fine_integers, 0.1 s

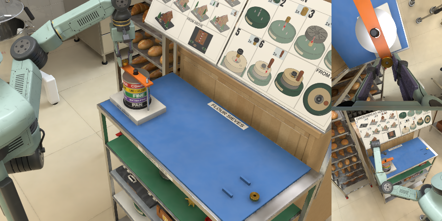R 756 101 194, 0 0 -100, -83 56 0, 27. Camera -110 -838 962, 59 50 -63, 65 -76 0
75562,10101,19397,-14805,27688,-67,2742

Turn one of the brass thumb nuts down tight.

75510,10187,19404,-7676,30475,61,29
